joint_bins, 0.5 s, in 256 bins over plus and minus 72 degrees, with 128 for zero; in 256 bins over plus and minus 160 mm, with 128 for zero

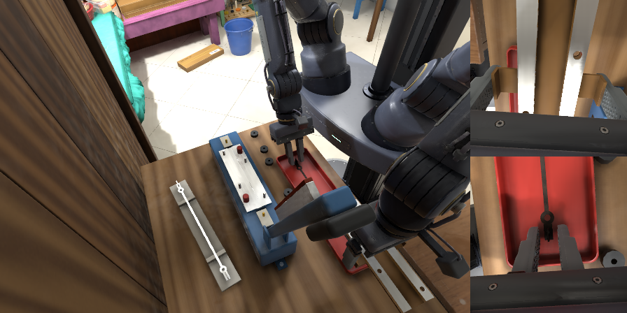R joints -25 46 8 127 -55 6 2, 314 50 22, 5 39 -92, 99 -13 0, 20. L joints 26 14 5 110 -25 52 -104, 377 373 124, 0 0 -100, 99 -13 0, 103. Torso joints 514. Base. Camera 658 457 666, -24 -60 -76, -88 47 -10

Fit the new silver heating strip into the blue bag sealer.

168 115 172 118 149 167 96 53 128 128 128 128 128 128 128 216 128 128 128 128
